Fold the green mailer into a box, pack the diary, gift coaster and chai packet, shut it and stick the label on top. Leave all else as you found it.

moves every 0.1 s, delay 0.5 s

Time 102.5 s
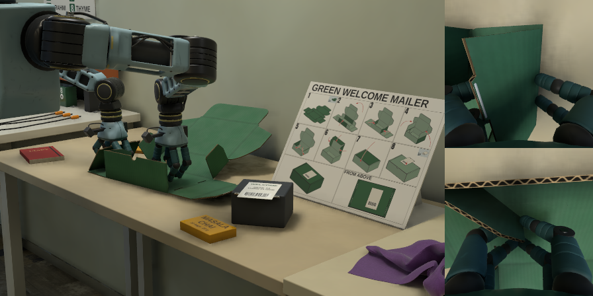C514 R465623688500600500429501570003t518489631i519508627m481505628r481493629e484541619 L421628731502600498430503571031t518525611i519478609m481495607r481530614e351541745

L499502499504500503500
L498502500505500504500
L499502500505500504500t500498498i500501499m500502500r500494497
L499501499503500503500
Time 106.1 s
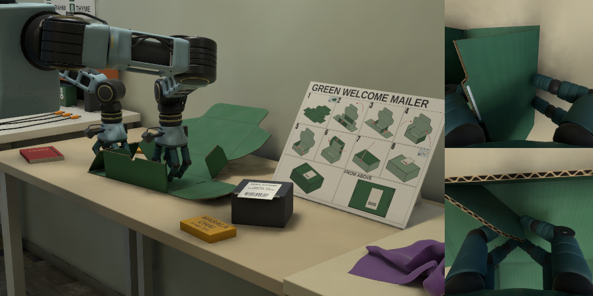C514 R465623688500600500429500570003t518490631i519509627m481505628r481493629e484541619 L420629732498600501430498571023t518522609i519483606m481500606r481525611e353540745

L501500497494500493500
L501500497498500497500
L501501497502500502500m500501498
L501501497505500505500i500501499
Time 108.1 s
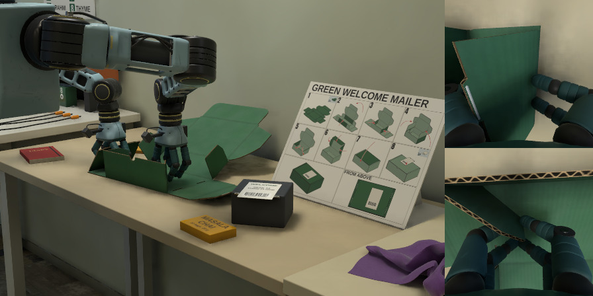C514 R465623688500600500429500570003t518490631i519509627m481505628r481493629e484541619 L420629732505600496430506571022t518522608i519484606m481501606r481525610e349541745

Lt500497499i500499501
hold
Rt501513494i500493497m500494498r500507497
Rt501505498i500498499m500499499r500502499
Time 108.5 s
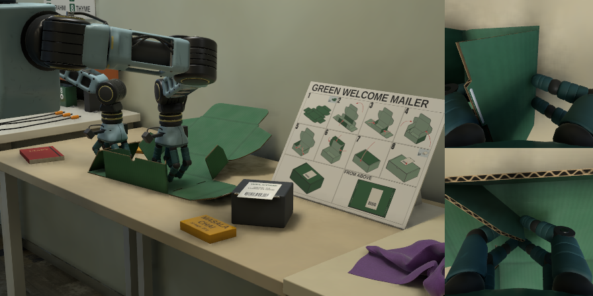C514 R465623688500600500429500570003t518490631i519509627m481505628r481493629e484541619 L420630732497600502430496572022t518522609i519483607m481502605r481525610e354541745

Rt500499500i500501500m500502500r500498500
Rt500497501i500503501m500504501r500496501
R498500502t500499501i500503502r500497501 L500500499
R494500504500502500500m500502501 L495500502500501500500t500496499i500502500m500501502r500497498e498496501
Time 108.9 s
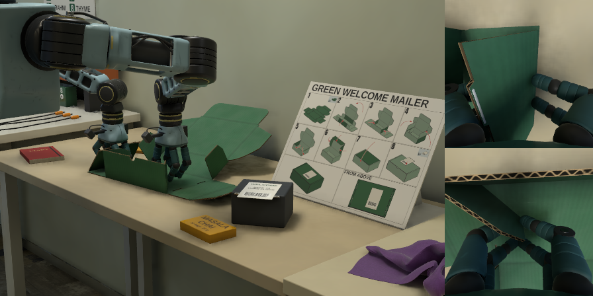C514 R465623688500600500429500570003t518490631i519509627m481505628r481493629e484541619 L420629732497600504430495571022t518522609i519484606m481502605r481525610e354541745

R490499508t500490501i500512503m500513503r500488502 L490500507500503500500i500503500m500501502r500496497
R486499511500502500500t500485501i500515503m500517503r500484503 L486500510500504500500t500496499i500504499m500502501r500495497
R485499512500503500500m500515503r500486502 L485500512500504500500t500497499i500504499m500504499r500495497
R485499512 L485500512500504500500t500496498i500504498m500504497r500495497
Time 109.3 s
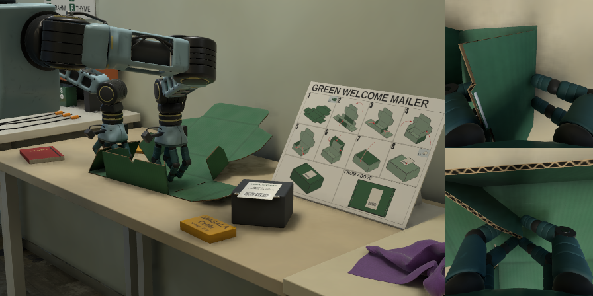C514 R465623689500600500429500571007t518487631i519510628m481507628r481491629e484541619 L420629732497600503430495571021t518520608i519483607m481502605r481524610e354541745

R486499512501503500500t500498500 L485500512500505500500t500496498i500504498r500495497
R486499512m500501500 L485500512500505500500i500504498m500505496r500494497
R486500511501502500500 L486500511501504500500t500497499i500504499
R490502507500502500500 L490500508501503500500t500497499i500503499m500506495r500494497
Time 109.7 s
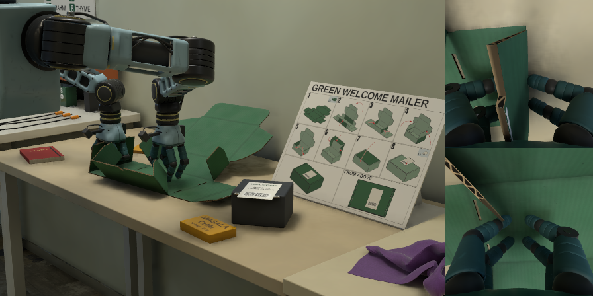C514 R462623692500600500431500572029t518476633i519521631m481519632r481480632e482542623 L417629734497600503433496574014t518516608i519486607m481502607r481519607e351539745

R494506503 Li500503499m500507494r500493496
R498508500t501500500
R500510499 Lt500498499i500502499m500508493r500492496
R500510499 Li500502499m500509492r500492495
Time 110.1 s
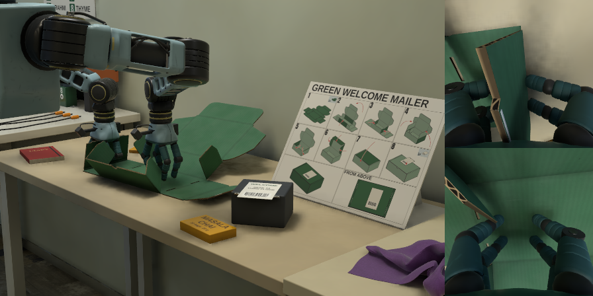C514 R458623696500600500433500574038t518472633i519526632m481524633r481474633e479543627 L413629738497600503437496577008t518514607i519490605m481503606r481518607e347539746

R500510499 Lt500497498
R500510499 Li500502498m500510491r500491494
R500513499t499501500 Lt500497498m500510490r500490494
Rt499501501 Li500502498r500489493
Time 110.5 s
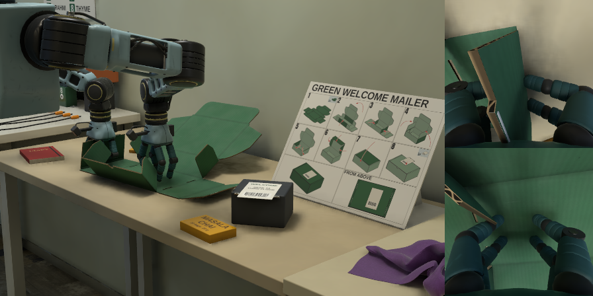C514 R455625698500600500434500575038t518472633i519526632m481524632r481474633e477545629 L410629740497600504439495579003t518512606i519493604m481503606r481517607e344538746

Rm500501501r500501501 Lt500496497i500503498m500511489
R501513498t499502501 Lm500511488r500488492
Lt500496497m500512488
Li500503497m500512487r500488491
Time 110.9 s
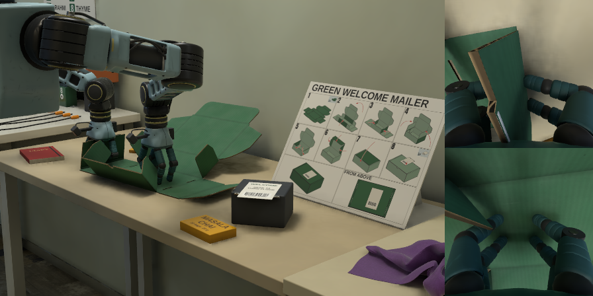C514 R455626698500600499434500575039t519471633i519526632m481524632r481474632e477545630 L410629740497600504439495579001t518512606i519494603m481503606r481517607e345539746

Rt499502501 Lt500495497i500504497m500513486r500487491
Rt499503501m500502502r500501501
Li500504496m500513485r500486490
Rr500501500 Lt500495496i500505496m500514484r500486489
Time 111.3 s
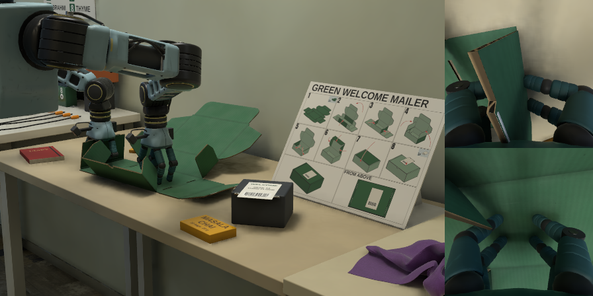C514 R455626698501600499434501575039t519471633i519526632m481524632r481474633e476545630 L410629740497600504439495579000t518511606i519495603m481503606r481517607e345539746

Lr500485489
hold
hold
Lm500514483
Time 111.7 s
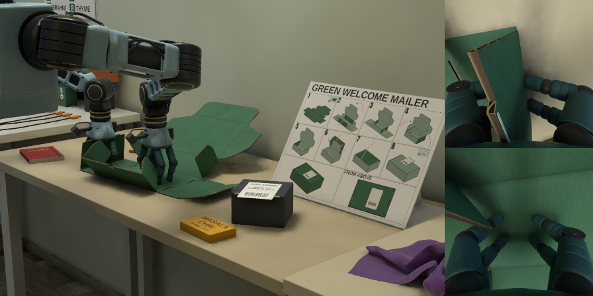C514 R455626698501600499434501575039t519471633i519526632m481524632r481474633e476545630 L410629740497600504439495579000t518511606i519496603m481503606r481517607e345539746

Rt499503501
Rr500502500
Rt498504500m500503501 Lt500495497
Rr500501500
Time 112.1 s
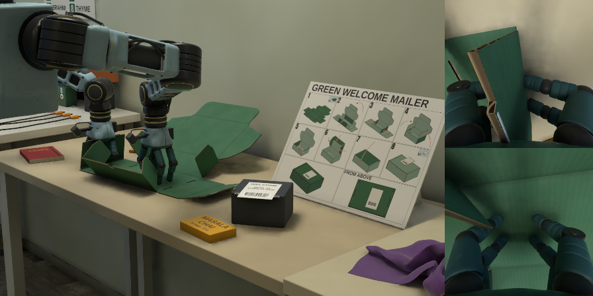C514 R455626698501600499434501575039t519471633i519526632m481524632r481474633e476545630 L410629740497600504439495579000t518511606i519496603m481504606r481517607e345539746

Rr500499500
hold
hold
Rm500502502r500498500
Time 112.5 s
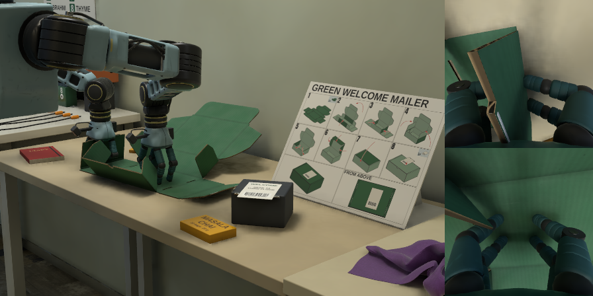C514 R455626698501600499434501575039t519471634i519526632m481524633r481474633e476545630 L410629740497600504439495579000t518511606i519496603m481504606r481517607e345539746

Lm500514482
Rm500503502
Rm500503502
hold
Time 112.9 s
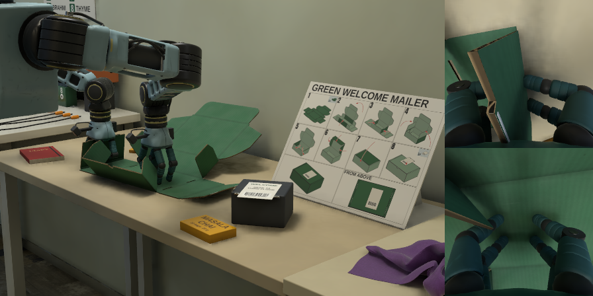C514 R455626698500600499435501576039t518472633i519526632m481524632r481476633e476546630 L410629740497600504439495579000t518511606i519496603m481504606r481517607e345539746

Rt499505501
hold
hold
hold
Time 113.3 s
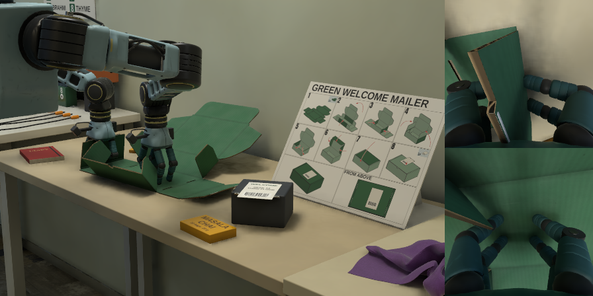C514 R455626698500600499435501576039t518471633i519526632m481524633r481474633e476546630 L410629740497600504439495579000t518511606i519496603m481504606r481517607e345539746

Rt498505500
Rm500503501 Li500505495
hold
R500514499t498505499
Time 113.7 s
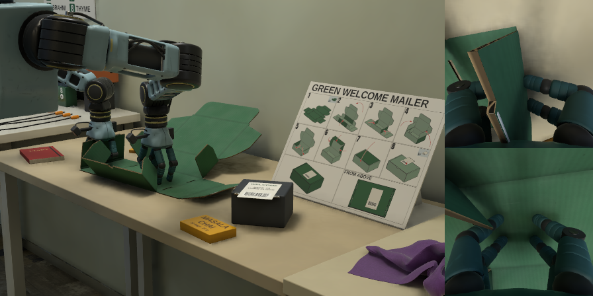C514 R455626698500600499435501576039t518472634i519526632m481524633r481474633e476546630 L410629740497600504439495579000t518511606i519496603m481504606r481517607e345539746

Lt500495497m500514481
L501493498500497499500
L503484497499494498500
Rt499505500 L506476495498492497500
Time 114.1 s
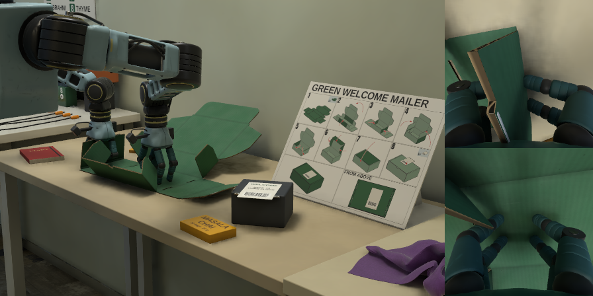C514 R455626698500600499435501576038t518472634i519526632m481524633r481474633e476545630 L410629740497600504439495579000t518511606i519496603m481504606r481517607e345539746

Rr500501500 L509474493497491497500t500495497i500504496m500514482
L512475490496491496500r500486490
L515477488495491496500i500503497
Rt499506500m500504502 L517480485496492496500
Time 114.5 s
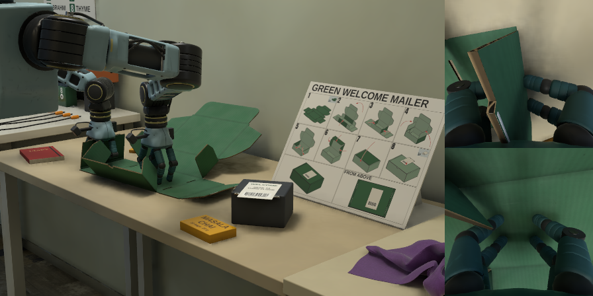C514 R455626698500600499435501576039t518472633i519526632m481524632r481474633e476546630 L410629740497600504438495579000t518511606i519496603m481504606r481517607e345539746

L519482484496494496500e505492501
L521485482497496496500t500492496i500502498m500515480r500488491
L522488481497497497500
L523491480498498497500
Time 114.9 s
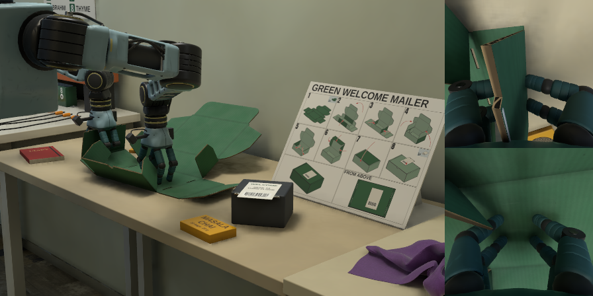C514 R455626698500600499435501576039t518471633i519526632m481524632r481474633e476546630 L412621738500600500432500573000t518513607i519497602m481503606r481516607e343536746

Rm500505502 L523494479498498497500
L523497479497498497500
L523500479497498497500
Rt499506500 L523504480497498497500
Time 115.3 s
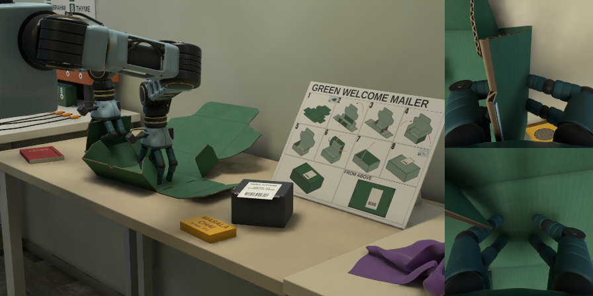C514 R455626698500600499434501576039t518471633i519526632m481524632r481474633e476546630 L417613734504600496428506569000t518514607i519498602m481502607r481515606e344534746

L522506480498498497500i500501499m500516479r500489492
L516506485
L510503491
Rt500507500
